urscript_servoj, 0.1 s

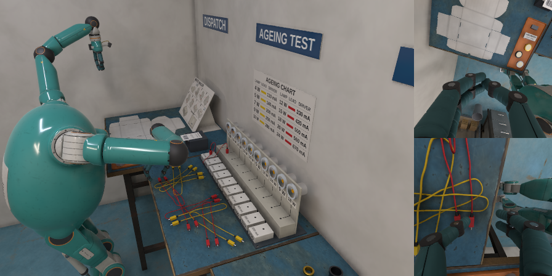R joints 84 50 -76 116 88 -83 -95, 352 -92 49, -16 3 -99, -99 3 16, 44, tips 0 -31 145, 12 31 147, -12 30 146. L joints 22 131 7 75 -52 112 -91, 330 511 467, 0 0 -100, 0 -100 0, 0, tips 0 6 145, 12 -3 146, -12 -3 146. Torso joints 461. Base. Camera -40 -1202 824, 47 76 -45, 84 -54 -3
servoj([1.4600, 0.8716, -1.3202, 2.0256, 1.5284, -1.4496, -1.6576]) # right
rq_move(165) # right
set_thumb([0.000, -0.031, 0.145]) # right
set_index([0.012, 0.031, 0.147]) # right
set_middle([-0.012, 0.030, 0.146]) # right
servoj([0.3764, 2.2889, 0.1306, 1.3015, -0.9103, 1.9596, -1.5895]) # left
rq_move(255) # left
set_thumb([0.000, 0.006, 0.145]) # left
set_index([0.012, -0.003, 0.146]) # left
set_middle([-0.012, -0.003, 0.146]) # left
set_torso([0.461])
set_base([0.000, 0.000, 0.0000])

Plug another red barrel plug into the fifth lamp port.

servoj([1.4795, 0.8787, -1.3096, 2.0102, 1.4964, -1.4437, -1.7073]) # right
rq_move(164) # right
set_middle([-0.012, 0.031, 0.146]) # right
rq_move(254) # left
set_thumb([0.000, 0.004, 0.144]) # left
set_index([0.012, -0.002, 0.146]) # left
set_middle([-0.012, -0.002, 0.146]) # left
